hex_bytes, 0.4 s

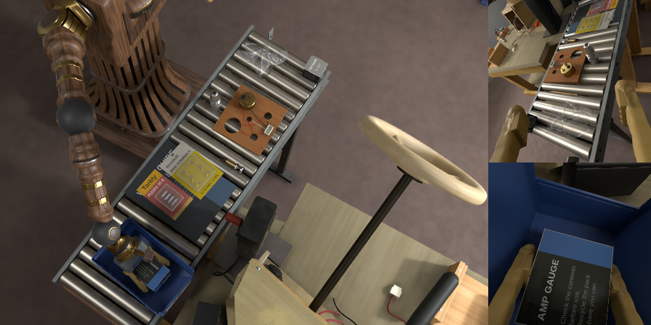R -189 1625 230, 51 76 -40, -62 0 -79, 75. L 7 1459 1021, 11 49 -86, -95 31 6, 100. Camera 2469, 4 95 32, 100 -4 0

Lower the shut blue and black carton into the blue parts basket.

7F77FB8087F38137EF20C800800800800800800000
